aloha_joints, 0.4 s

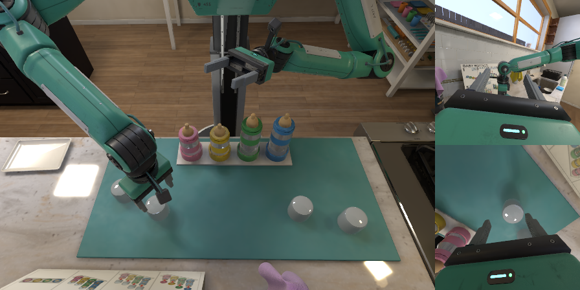R joints 79 35 -103 84 -97 70 2, 637 -202 93, -1 0 -100, 77 -64 -1, 78. L joints 22 34 -63 132 -48 -30 -107, 456 -31 329, 69 -69 22, -70 -71 -5, 77. Torso joints 856. Base. Camera 905 -28 668, -60 -3 -80, -2 100 -2
[0.387, 0.588, -1.100, 2.307, -0.833, -0.515, -1.864, 0.70, 1.377, 0.605, -1.793, 1.467, -1.701, 1.230, 0.027, 0.71, 0.856, 0.000, 0.000, 0.000]

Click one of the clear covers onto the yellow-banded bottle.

[0.549, 0.919, -1.060, 2.360, -0.690, -0.196, -1.773, 0.70, 1.374, 0.604, -1.798, 1.433, -1.699, 1.218, -0.038, 0.71, 0.855, 0.000, 0.000, 0.000]
